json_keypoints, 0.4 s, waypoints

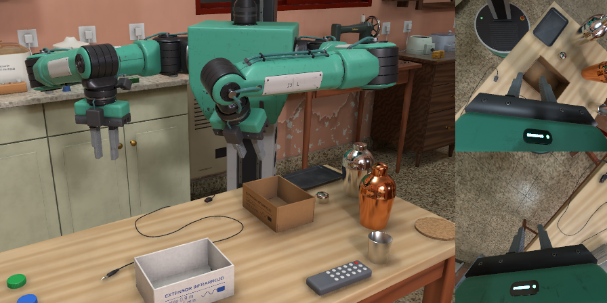R 631 -206 929, 0 0 -100, 0 100 0, 28. L 584 120 941, -48 19 -86, 27 96 6, 36. Camera 1542 287 1308, -91 -21 -35, -22 97 0
{"right": {"points": [630.7, -205.4, 1048.6, 631.1, -229.8, 928.7, 631.0, -181.6, 928.6]}, "left": {"points": [641.7, 96.3, 1043.4, 591.9, 146.5, 942.4, 576.5, 92.7, 938.8]}}

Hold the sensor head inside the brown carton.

{"right": {"points": [630.8, -206.0, 1048.5, 631.1, -230.5, 928.6, 631.0, -182.2, 928.4]}, "left": {"points": [647.4, -2.5, 989.8, 580.9, 54.5, 903.1, 560.4, 2.3, 902.6]}}
